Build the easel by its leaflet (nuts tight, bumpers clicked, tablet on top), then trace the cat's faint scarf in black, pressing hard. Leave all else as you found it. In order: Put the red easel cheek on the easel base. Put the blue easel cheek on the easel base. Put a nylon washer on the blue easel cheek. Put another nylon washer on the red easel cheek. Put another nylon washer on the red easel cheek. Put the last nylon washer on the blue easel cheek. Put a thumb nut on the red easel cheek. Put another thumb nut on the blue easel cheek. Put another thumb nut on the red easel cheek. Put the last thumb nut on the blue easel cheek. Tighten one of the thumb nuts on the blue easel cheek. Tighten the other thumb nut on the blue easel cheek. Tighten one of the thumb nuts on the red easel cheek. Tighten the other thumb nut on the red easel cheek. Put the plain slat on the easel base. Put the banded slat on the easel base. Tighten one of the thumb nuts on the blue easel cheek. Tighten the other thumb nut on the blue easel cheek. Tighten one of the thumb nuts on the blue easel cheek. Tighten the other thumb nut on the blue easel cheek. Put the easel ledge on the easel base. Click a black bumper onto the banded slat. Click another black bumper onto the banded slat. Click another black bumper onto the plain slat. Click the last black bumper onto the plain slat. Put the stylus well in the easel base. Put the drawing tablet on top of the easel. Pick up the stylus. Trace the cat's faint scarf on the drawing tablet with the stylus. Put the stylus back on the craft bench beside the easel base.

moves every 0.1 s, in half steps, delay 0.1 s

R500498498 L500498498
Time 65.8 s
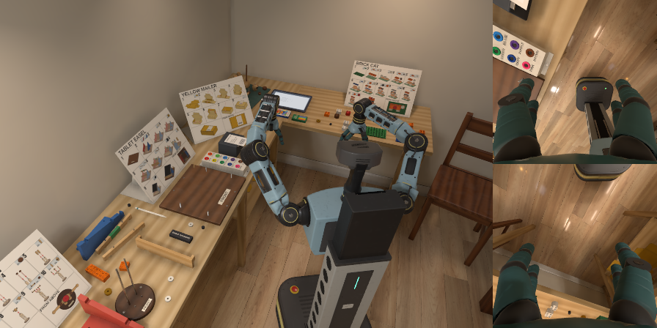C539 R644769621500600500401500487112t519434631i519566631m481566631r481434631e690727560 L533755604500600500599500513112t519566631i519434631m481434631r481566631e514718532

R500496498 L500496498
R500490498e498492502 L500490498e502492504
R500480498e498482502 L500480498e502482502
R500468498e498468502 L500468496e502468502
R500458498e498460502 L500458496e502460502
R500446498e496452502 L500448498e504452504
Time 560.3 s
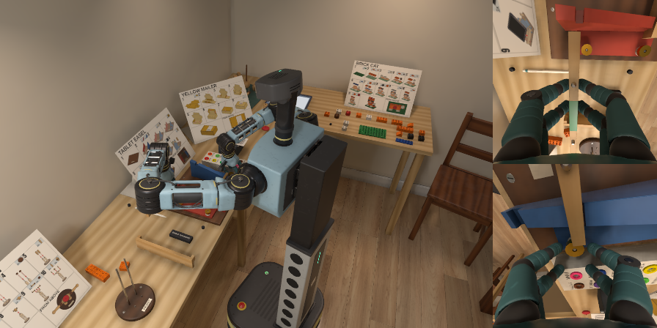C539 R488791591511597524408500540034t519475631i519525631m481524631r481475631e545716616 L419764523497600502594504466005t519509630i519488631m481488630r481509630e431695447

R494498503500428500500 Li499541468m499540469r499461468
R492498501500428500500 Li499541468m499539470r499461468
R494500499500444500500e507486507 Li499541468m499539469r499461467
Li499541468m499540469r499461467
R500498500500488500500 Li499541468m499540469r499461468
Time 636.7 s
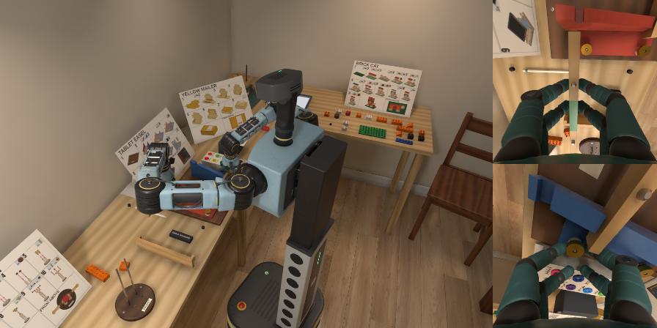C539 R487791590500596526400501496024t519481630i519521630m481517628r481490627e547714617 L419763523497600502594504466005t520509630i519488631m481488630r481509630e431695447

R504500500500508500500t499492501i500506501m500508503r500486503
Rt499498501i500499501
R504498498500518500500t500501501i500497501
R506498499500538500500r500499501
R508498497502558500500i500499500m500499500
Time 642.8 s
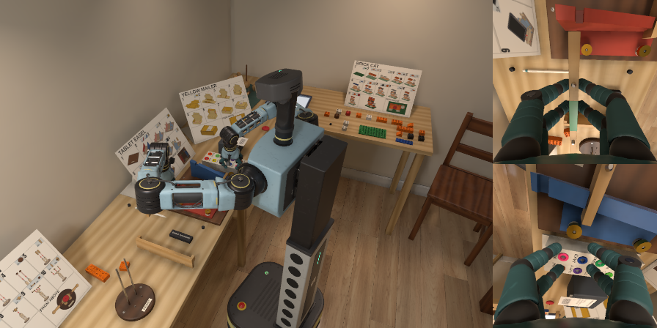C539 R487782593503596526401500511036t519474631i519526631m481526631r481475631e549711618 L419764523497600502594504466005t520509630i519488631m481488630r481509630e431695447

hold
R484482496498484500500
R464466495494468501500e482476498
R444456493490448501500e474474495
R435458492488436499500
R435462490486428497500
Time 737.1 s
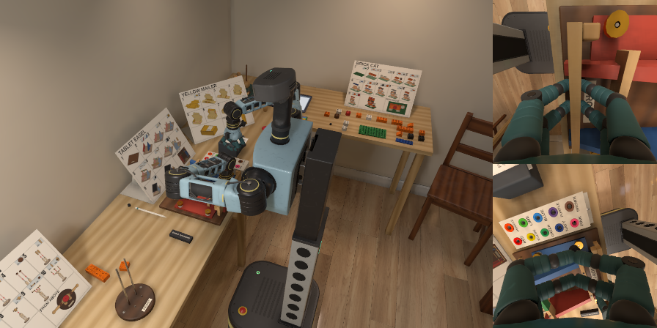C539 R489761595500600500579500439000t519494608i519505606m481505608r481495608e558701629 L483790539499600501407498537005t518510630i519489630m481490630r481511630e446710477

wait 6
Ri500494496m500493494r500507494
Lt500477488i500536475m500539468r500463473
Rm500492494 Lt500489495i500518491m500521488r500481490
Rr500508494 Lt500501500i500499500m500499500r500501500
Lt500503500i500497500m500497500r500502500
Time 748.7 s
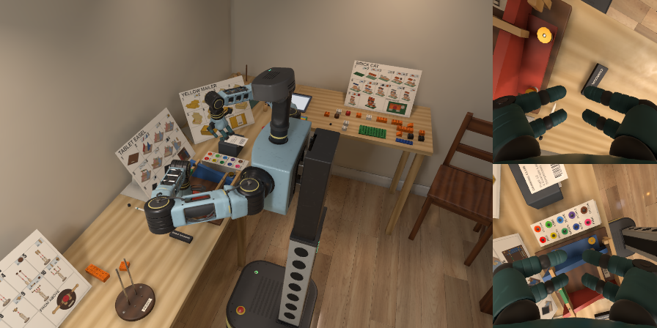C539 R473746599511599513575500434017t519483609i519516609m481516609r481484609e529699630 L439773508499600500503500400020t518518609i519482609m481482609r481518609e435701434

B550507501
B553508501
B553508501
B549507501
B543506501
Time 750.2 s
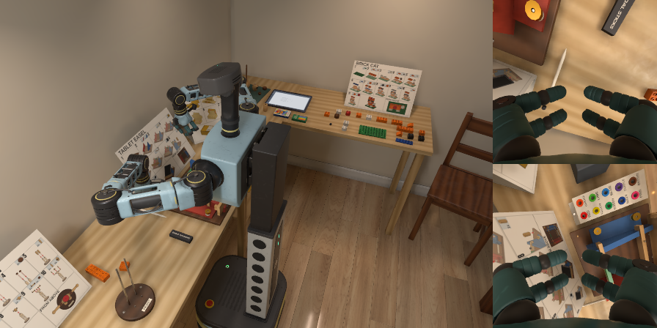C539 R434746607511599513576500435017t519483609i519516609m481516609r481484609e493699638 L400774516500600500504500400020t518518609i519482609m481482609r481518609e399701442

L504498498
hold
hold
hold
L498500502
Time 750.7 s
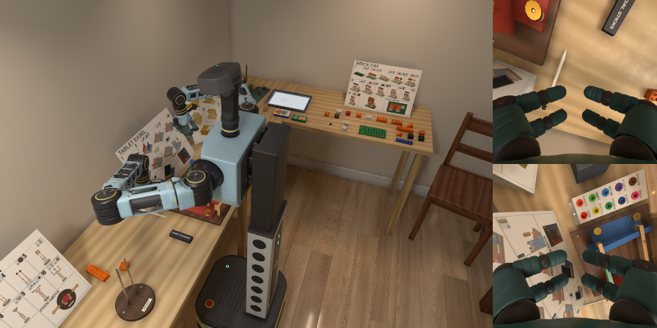C539 R434746607511599513576500435017t519483609i519516609m481516609r481484609e493699638 L400774516500600500504500400020t518518609i519482609m481482609r481518609e399701442

L478498516502500502500e499518514
L448498537501496506500e495538530
L416500554501492506500e498568546
L408508555500486502500e503586555
L420514540500484498500e509584547
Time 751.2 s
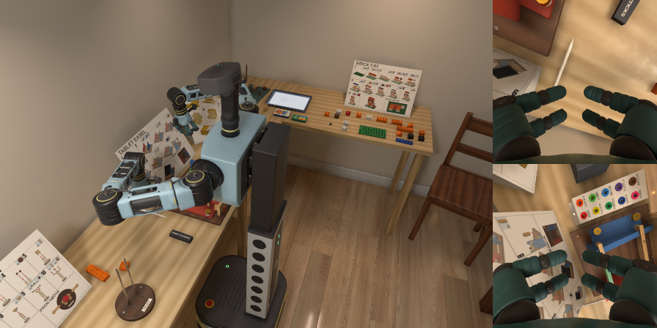C539 R434746607511599513576500435017t519483609i519516609m481516609r481484609e493699638 L393774521498600500505500400020t518518609i519482609m481482609r481518609e399707446

L450516519500488496500e509558533
L475510506500492498500e507532515
hold
hold
L502500498
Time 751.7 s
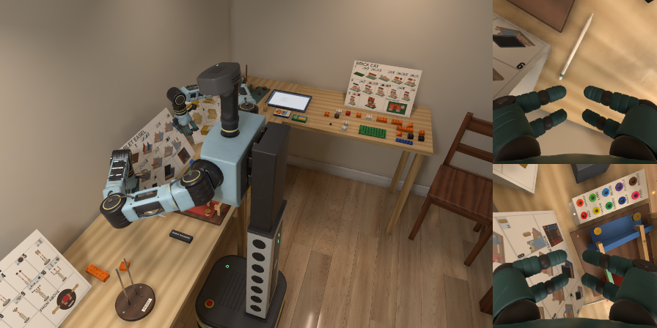C539 R434746607511599513576500435017t519483609i519516609m481516609r481484609e494699638 L382776527501600500513500401020t518518609i519482609m481482609r481518609e400718452

hold
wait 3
L500498496
hold
hold
hold
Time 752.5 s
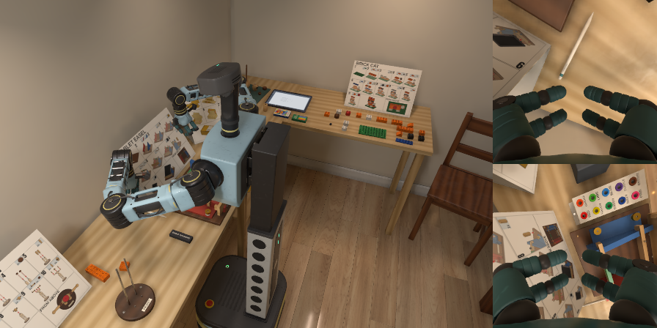C539 R434746607511599513576500435017t519483609i519516609m481516609r481484609e494699638 L382776527500600500513500401020t518518609i519482609m481482609r481518609e400718452

L477504508500504500500
L452510519500508500500
L427514529500512500500
L418518536500512502500
L424528541502510502500
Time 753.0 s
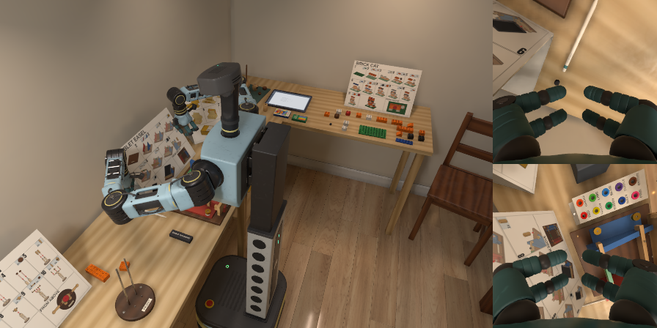C539 R434746607511599513576500435017t519483609i519516609m481516609r481484609e493699638 L372778531501600499508499400020t518518609i519482609m481482609r481518609e399718460

L439542544502508502500
L468550543
L490552537
L504536524
L505520511
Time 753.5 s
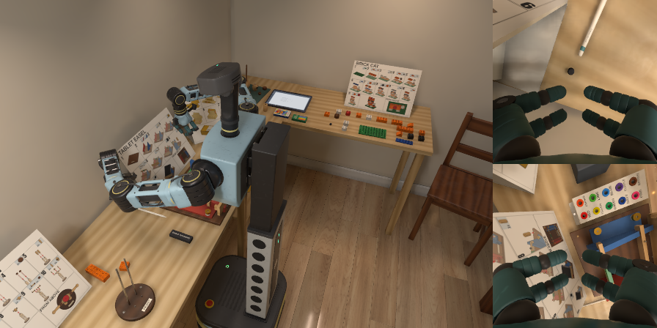C539 R434746607511599513576500435017t519483609i519516609m481516609r481484609e494699638 L364788539501600499504499400020t518518609i519482609m481482609r481518609e402721474

hold
hold
hold
hold
L502502498
L502508498
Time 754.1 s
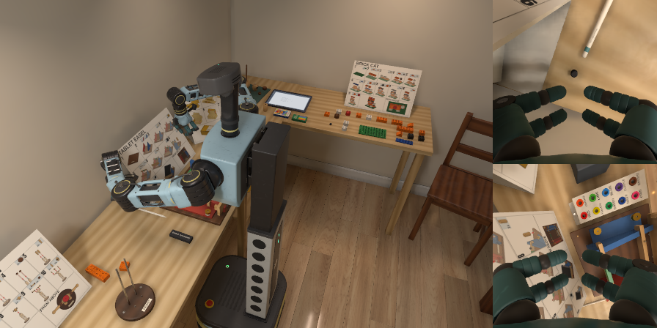C539 R434746607511599513576500435017t519483609i519516609m481516609r481484609e494699638 L364789540500600500504500400020t518518609i519482609m481482609r481518609e402721474

L502512498
L500514498
L500514498
L502514498
L502514498
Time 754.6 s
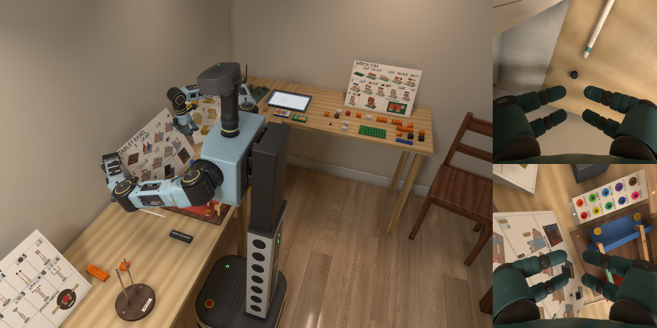C539 R434746607511599513576500435017t519483609i519516609m481516609r481484609e494699638 L364792540500600500504500400020t518518609i519482609m481482609r481518609e403722475

L502512498
L502512498
L502512496
L502514496
L500514496
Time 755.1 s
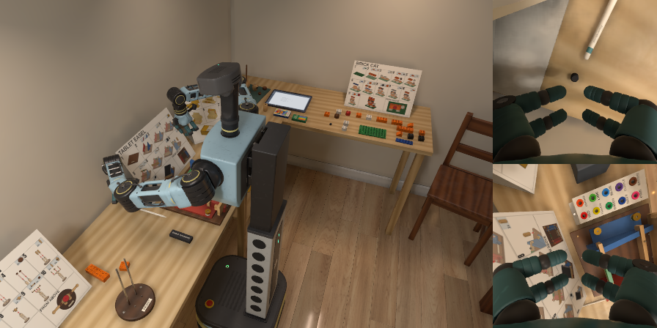C539 R434746607511599513576500435017t519483609i519516609m481516609r481484609e494699638 L365794540500600500504500400020t518518609i519482609m481482609r481518609e403723475

L500514498
L502512498
L502512498
L502514498
L502514498
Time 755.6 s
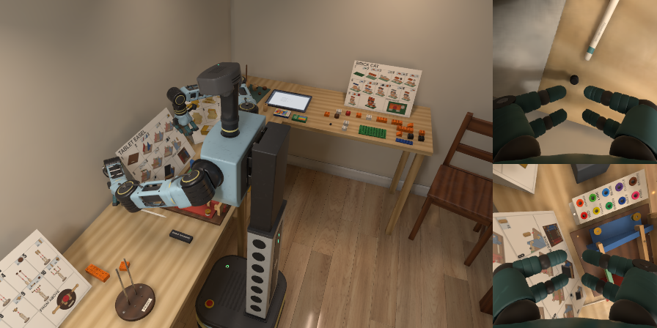C539 R434746607511599513576500435017t519483609i519516609m481516609r481484609e494699638 L364798540500600500504500400020t518518609i519482609m481482609r481518609e404725476

L502514498
L502512498
L500512498
L500512498
L502514498
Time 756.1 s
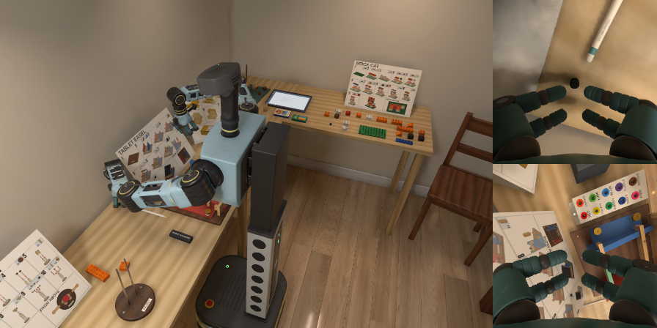C539 R434746607511599513576500435017t519483609i519516609m481516609r481484609e494699638 L364801540500600500504500400020t518518609i519482609m481482609r481518609e405726478

L502514498
L502514498
L502514498
L502510496
L502506496
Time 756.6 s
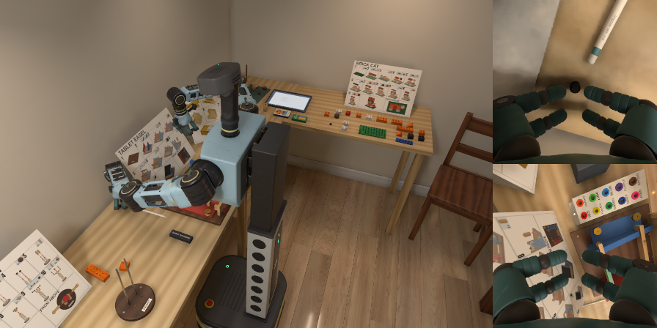C539 R434746607511599513576500435017t519483609i519516609m481516609r481484609e494699638 L364804540500600500504500400020t518518609i519482609m481482609r481518609e406727479

hold
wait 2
Lt500495500i500505500m500505500r500495500
hold
Lt500495500i500505500m500505500r500495500
Lt500495500i500505500m500505500r500495500
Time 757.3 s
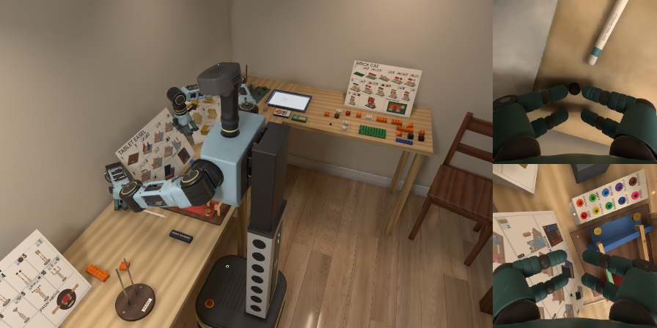C539 R434746607511599513576500435017t519483609i519516609m481516609r481484609e494699638 L364805540500600500504500400013t518515609i519485609m481485609r481515609e406727479

Lt500495500i500505500m500505500r500495500
Lt500495500i500505500m500505500r500495500
Lt500501500i500500499m500505500r500495500
Li500499499m500505500r500495500
Lt500498499i500503498m500501499r500499499
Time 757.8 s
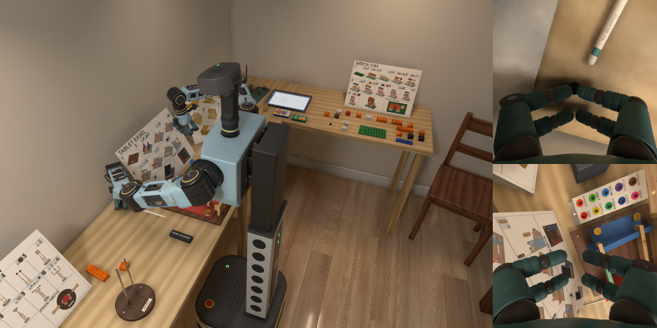C539 R434746607511599513576500435017t519483609i519516609m481516609r481484609e494699638 L364804540500600500504500400006t518511610i519489610m481492609r481507609e406727479

Lt500495498i500506497m500503497r500498497
hold
hold
Lm500502498
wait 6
L500498498
L500496498
L502492498
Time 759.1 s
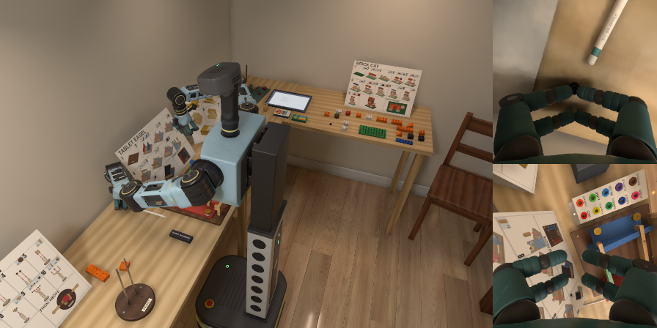C539 R434746607511599513576500435017t519483609i519516609m481516609r481484609e494699638 L364804540500600500504500400004t518509609i519489609m481494608r481506608e406727479

L502484498
L502470498
L500466496t500496497i500506496m500503498r500497498e489480491
L502474496
Lt500495496i500508495m500504497r500495497
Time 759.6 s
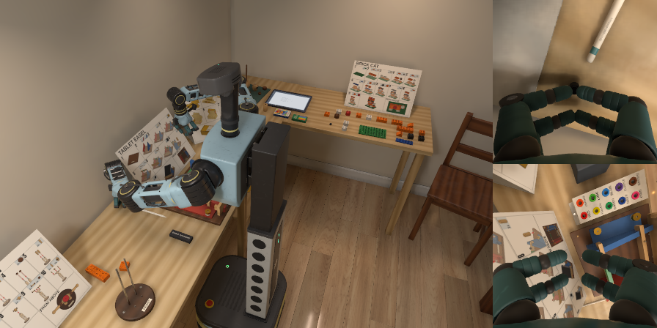C539 R434746607511599513576500435017t519483609i519516609m481516609r481484609e494699638 L364800540500600500504500400004t518509609i519489609m481494608r481506608e404725477

hold
Li500509494m500505496r500495496
hold
L502496496t500494495i500510493m500506495r500494495
L507476491
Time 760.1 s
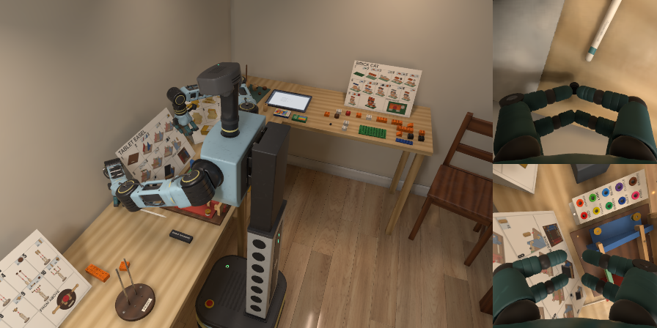C539 R434746607511599513576500435017t519483609i519516609m481516609r481484609e494699638 L365799540500600500504500400004t519509609i519489609m481494607r481505607e404724477

L514452481
L535432467
L557424451
L578422439
L586422438
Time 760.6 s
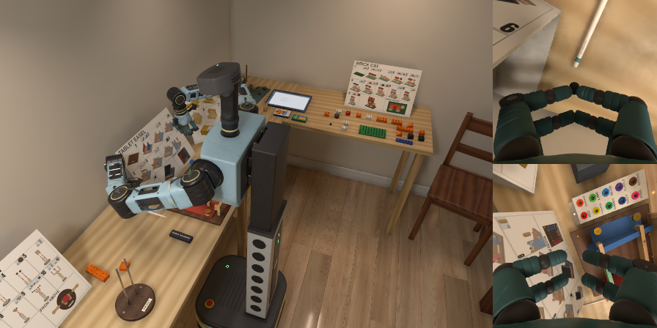C539 R434746607511599513576500435017t519483609i519516609m481516609r481484609e494699638 L372787533499600501504501400004t519509609i519489610m481494607r481505607e400721462

L577408457498496498500
L564394486498488498500
L574402521498468496500e491470511
L600430544498448496500
L621462558498430496500
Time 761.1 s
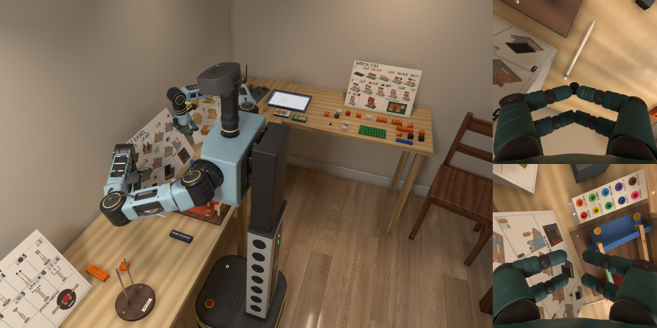C539 R434746607511599513576500435017t519483609i519516609m481516609r481484609e493699638 L389768532499600500519501402004t519509609i519489610m481494607r481505607e399716455

L629482561500422498500
L631494561500418498500
L631498561500418498500t500494496i500511492m500506496r500494496
L629504559500422498500
L623510556500428500500
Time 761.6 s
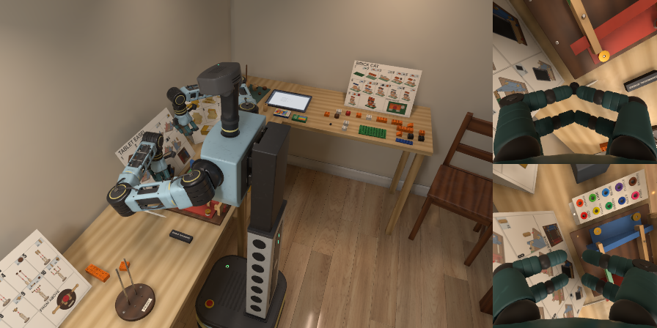C539 R434746607511599513576500435017t519483609i519516609m481516609r481484609e493699638 L416766545500600500570500429004t519509609i519489610m481494607r481505607e401721471

L600524546502446500500
L573538533502466500500e522524544
L541534516502484498500
hold
L506506499
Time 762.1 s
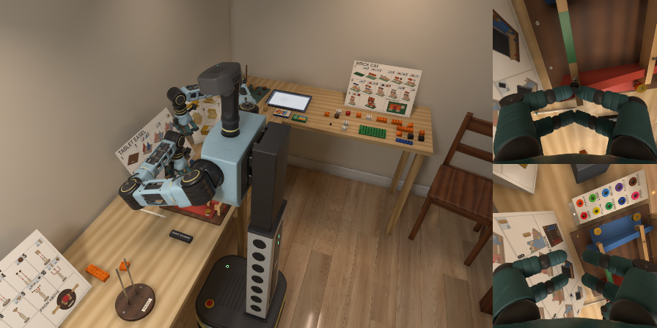C539 R434746607511599513576500435017t519483609i519516609m481516609r481484609e493699638 L430771552500600500586500449004t519509609i519489610m481494607r481505607e405725480

L502500498
hold
hold
L500500498
L502506498
L502510500502500502500
